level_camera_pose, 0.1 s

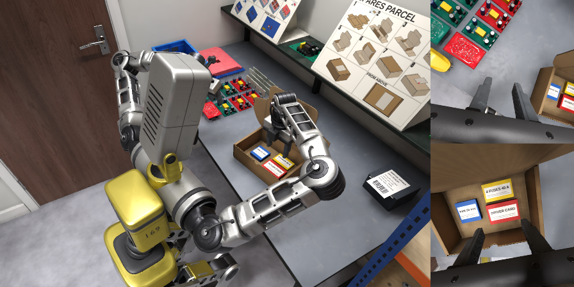R 198 750 702, 3 100 2, 65 0 -76, 63. L -16 695 923, 33 91 27, 75 -8 -65, 36. Base. Camera 876, -2 71 70, 100 3 0
R549687426503600502565500424063 L496674481533591527575492435036 B500500500

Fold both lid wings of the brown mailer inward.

R548675426512599510564500423036
